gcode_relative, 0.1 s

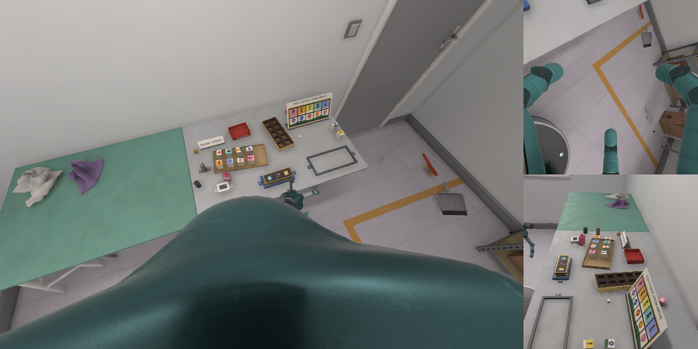R 329 -254 127, 20 -73 -66, -78 -53 34, 116, tips 0 -68 153, 56 33 153, -56 33 153. Base. Camera 92 -10 918, 45 -6 -89, -14 -99 0

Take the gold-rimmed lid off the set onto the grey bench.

G91 G1 X22.7 Y6.4 Z1.5 A0.8 B0.3 C-0.4 S100.6
M100 (thumb) 0.0 3.7 0.0
M100 (index) -3.1 -1.8 0.0
M100 (middle) 3.1 -1.8 0.0
